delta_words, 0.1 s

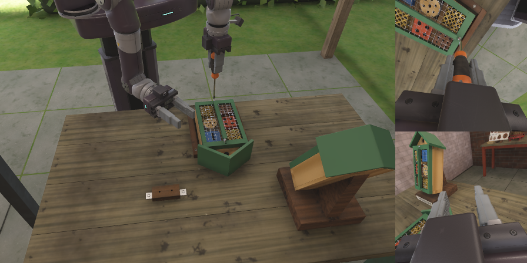R -36 544 587, 72 4 -69, -69 0 -72, 46. L 61 529 822, 0 100 1, -46 -1 89, 27. Base. Camera 763, 0 71 70, 100 0 0

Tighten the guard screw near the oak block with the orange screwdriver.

R right 0 L right 2 down 4 away 1 tipnear 1 cw 28 close 10
